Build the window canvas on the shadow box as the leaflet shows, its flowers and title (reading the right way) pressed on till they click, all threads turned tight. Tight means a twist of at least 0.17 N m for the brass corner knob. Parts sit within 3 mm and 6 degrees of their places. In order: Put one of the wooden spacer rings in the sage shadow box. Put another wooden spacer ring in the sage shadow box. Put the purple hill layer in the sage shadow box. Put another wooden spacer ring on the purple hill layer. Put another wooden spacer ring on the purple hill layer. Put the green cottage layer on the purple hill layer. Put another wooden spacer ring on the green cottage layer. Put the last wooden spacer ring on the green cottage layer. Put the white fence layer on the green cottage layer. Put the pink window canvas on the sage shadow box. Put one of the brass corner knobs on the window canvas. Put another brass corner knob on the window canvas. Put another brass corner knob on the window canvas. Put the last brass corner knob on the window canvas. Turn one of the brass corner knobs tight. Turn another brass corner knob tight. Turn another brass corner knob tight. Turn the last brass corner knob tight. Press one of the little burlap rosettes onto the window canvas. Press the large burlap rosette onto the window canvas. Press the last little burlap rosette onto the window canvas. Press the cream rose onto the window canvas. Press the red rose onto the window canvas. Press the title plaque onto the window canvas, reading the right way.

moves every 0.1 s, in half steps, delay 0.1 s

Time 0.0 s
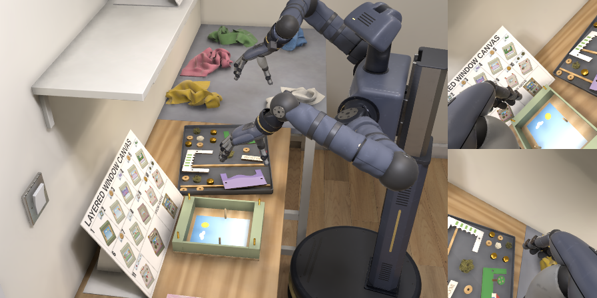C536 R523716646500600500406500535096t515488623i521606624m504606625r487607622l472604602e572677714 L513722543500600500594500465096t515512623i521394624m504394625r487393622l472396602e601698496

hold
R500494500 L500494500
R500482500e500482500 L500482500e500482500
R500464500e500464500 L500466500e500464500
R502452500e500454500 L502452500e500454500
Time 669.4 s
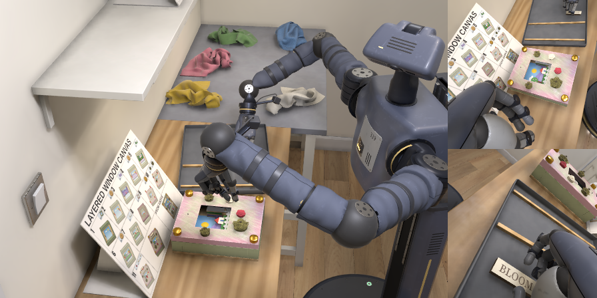C536 R521787641500600500488500401019t517523606i517571607m506544574r490540566l479539560e587704685 L503705485538592491556470423004t515463625i524444625m506444625r490460567l478461560e561682435

R500518500
R502516500
R500512500
R500508500
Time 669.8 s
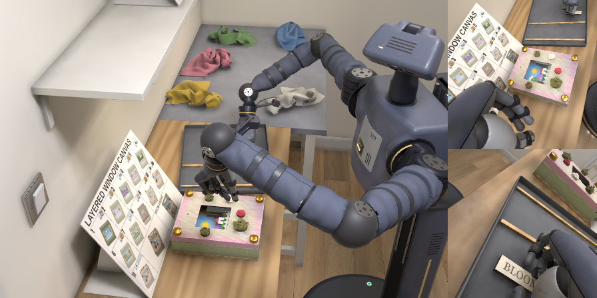C536 R521791641501600500488500401019t517523606i517571607m506544574r490540566l479539560e586705685 L503706485538592491556470423004t515463625i524444625m506444625r490460567l478461560e561682435

hold
hold
hold
Rt501505500i501495500
hold
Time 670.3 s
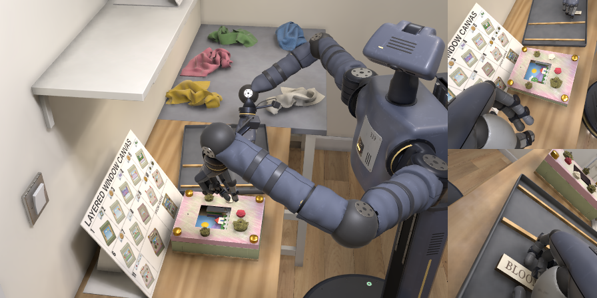C536 R521792641500600500488500401019t517523606i517571607m506544574r490540566l479539560e585705685 L503705485538592491556470423004t515463625i524444625m506444625r490460567l478461560e561682435

Ri501495500
Ri500495500
Rt500501500i500495500
Rt500502500i500495500
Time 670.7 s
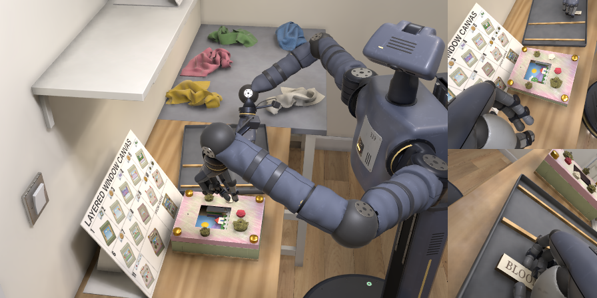C536 R521792641500600500488500401010t517528606i518564608m506544574r490540566l479539560e585705685 L503705485538592491556470423004t515463625i524444625m506444625r490460567l478461560e561682435

Rt500499499i500499499
Rt500502498i500498498m500500498r500500498l500500498
Rt500503498i500497498m500500497r500500497l501500497
Rm500500497
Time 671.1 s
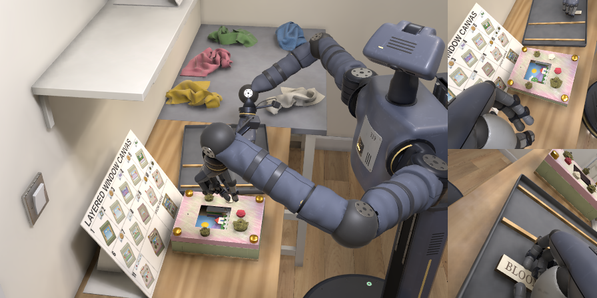C536 R521792641500600500488500401010t517528606i518562607m506544573r490540565l479539559e585705685 L503705485538592491556470423004t515463625i524444625m506444625r490460567l478461560e561682435

Rt500504499i501495499m500500497r500500497l501501497
Rm500500497r500500497
Rm500500497l500500498
Rm500500497r500500497l500500498
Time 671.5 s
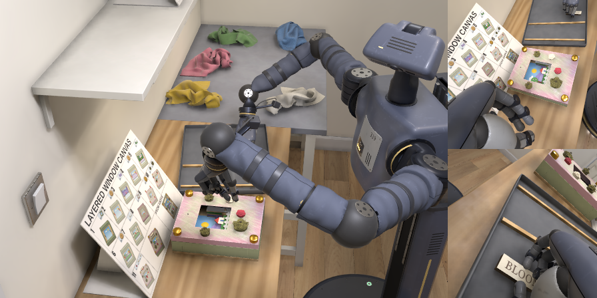C536 R521791641500600500488500401008t518530606i518563608m506544569r491540561l479540555e585705685 L503705485538592491556470423004t515463625i524444625m506444625r490460567l478461560e561682435

hold
R500494500m500500497r500500497l500501498
R500486500
R500472500i501494497m500500497r499501498l500501498
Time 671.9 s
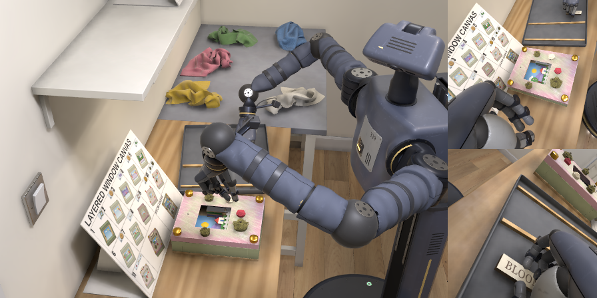C536 R521791641501600500488500401008t518530606i518563608m506544566r491540558l479540553e585705685 L503706485538592491556470423004t515463625i524444625m506444625r490460567l478461560e561682435

R500456500
R498438496
R497418490500504500500m500501499r500502499l500501499
R488420475500512500500
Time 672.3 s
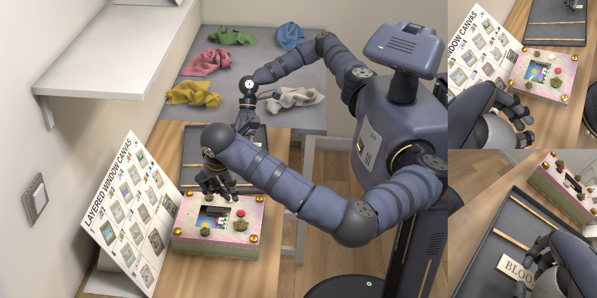C536 R520780640500600500488500401008t518530606i518563608m506544563r490541557l478541552e589704686 L503705485538592491556470423004t515463625i524444625m506444625r490460567l478461560e561682435

R475446452500524500500
R465472431500532500500
R460488421500536500500
R458494419500538500500
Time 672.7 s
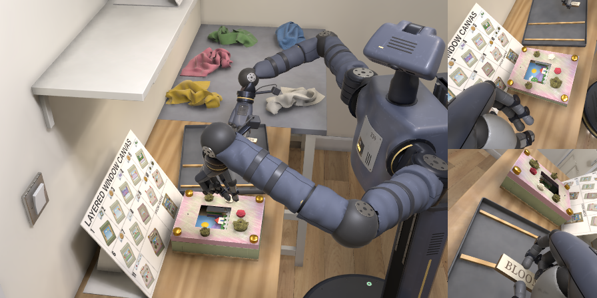C536 R515770629500600501470501405009t518530606i518563608m506545563r490542556l478542551e589704686 L503705485538592491556470423004t515463625i524444625m506444625r490460567l478461560e561682435

R458496419500538500500
R460496419498538500500e439490483 Le500502500
R460496419498540500500
R458494419500540502500
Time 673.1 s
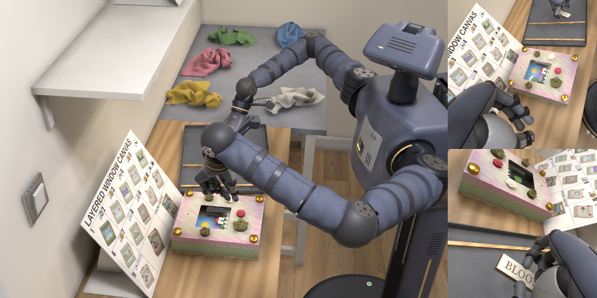C536 R506769612501600500445501417009t518530606i518563608m506545563r490542556l478542551e578702683 L503705485538592491556470423004t515463625i524444625m506444625r490460567l478461560e561682435

R458496419500538502500
R458496419500538500500
R458494419500540500500
R458494419500540500500
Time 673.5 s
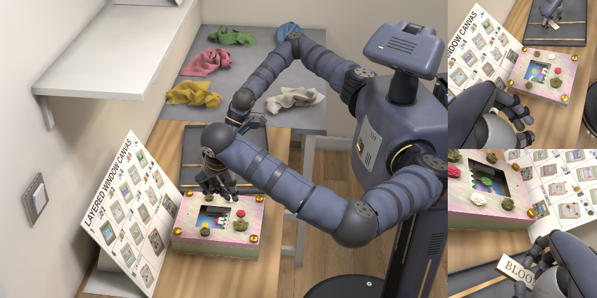C536 R497768595501600500424501435009t518530606i518563608m506545563r490542556l478542551e561700676 L503705485538592491556470423004t515463625i524444625m506444625r490460567l478461560e561683435

R460496419500540500500e417492434
R460496419500540502500e419496426
R458494419500540502500e422498416
R458496419500540500500e428500412
